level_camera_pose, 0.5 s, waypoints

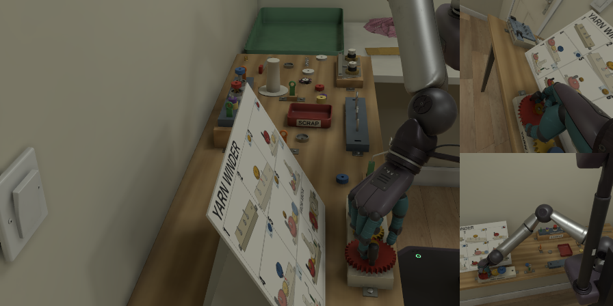R 226 623 798, 0 100 0, -82 0 -57, 30, tips 15 16 124, 15 78 126, 7 43 74, -10 40 66, -22 39 59. Base. Camera 673, -2 48 88, 100 3 0
R557656450500600500418500443030t500500500i500500500m500500500r500500500l500500500 B500500500

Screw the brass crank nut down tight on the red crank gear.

R556656450500600500429500430030
